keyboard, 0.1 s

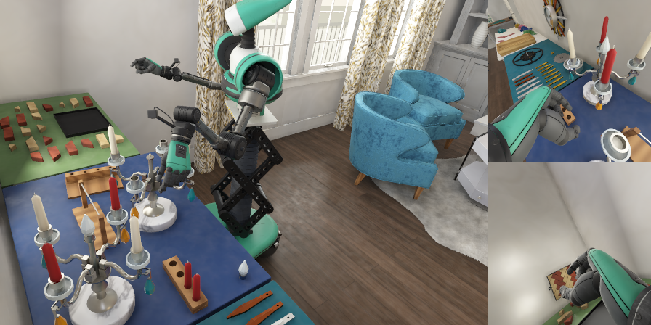R -499 547 1704, -62 12 -77, -69 -55 47, 14, tips 15 26 124, 15 68 126, 6 43 74, -10 40 66, -22 39 59. L -195 608 828, -43 90 -6, -33 -10 94, 19, tips 15 -23 124, 15 -71 126, 6 -43 74, -10 -41 66, -21 -40 59. Base. Camera 891, 5 52 85, 100 -9 0

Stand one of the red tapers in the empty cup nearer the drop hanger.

L> d16 f11 s15 k2 q2
